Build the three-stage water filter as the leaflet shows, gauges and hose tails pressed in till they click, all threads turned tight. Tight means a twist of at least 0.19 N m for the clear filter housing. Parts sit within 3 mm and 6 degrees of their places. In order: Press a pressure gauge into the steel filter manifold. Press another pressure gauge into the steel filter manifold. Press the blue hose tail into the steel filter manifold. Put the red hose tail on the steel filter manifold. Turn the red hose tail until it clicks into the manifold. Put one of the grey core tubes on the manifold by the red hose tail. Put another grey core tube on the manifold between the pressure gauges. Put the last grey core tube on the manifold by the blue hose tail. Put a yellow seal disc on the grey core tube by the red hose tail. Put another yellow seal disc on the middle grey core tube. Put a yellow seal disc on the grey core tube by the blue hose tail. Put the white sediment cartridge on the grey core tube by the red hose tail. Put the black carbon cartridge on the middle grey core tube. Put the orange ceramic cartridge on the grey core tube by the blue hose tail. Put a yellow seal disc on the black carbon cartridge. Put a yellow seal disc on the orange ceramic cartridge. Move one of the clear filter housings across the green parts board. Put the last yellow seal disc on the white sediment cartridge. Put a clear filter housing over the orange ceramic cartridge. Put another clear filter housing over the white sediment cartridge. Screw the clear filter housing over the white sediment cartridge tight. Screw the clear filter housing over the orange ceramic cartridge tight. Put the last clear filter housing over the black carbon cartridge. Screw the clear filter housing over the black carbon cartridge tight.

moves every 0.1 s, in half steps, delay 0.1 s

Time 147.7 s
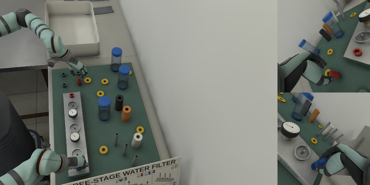C553 R472724315500600500596500527015t513523604i518552606m503549605e398662256 L454722430500600500401500513033t513483604i518438605m503437605e380685487

R498498500t502516495i499488495m501495497
R498502500t503524491i499482492m501493496
R498506500t503525490
R498508502t503526490i498482493m500493497
R498508502
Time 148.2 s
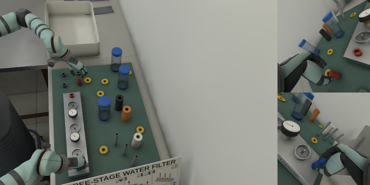C553 R472726314500600500596500527013t513524604i520551605m504548604e399662256 L454721430500600500401500513033t513483604i518438605m503437605e380685487

R498512502t504529488i497481491m500491496
R498516500t505532485i499478489m500490495
R498518500t506535483i500477489m501489495
R498520500
hold
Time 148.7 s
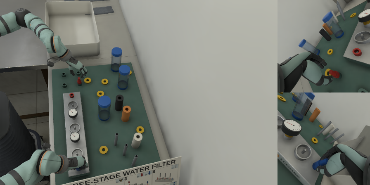C553 R472726315501600500596499527013t511524604i517551605m503548604e399662256 L453721430500600500401500513033t513483604i518438605m503437605e380686487

hold
hold
R498506502t504528489i498483493m500491496 L504512497
R498496502t501510497i499494498m500497499 L506528497
R498496502t500499500i501500500m500500499 L504538499
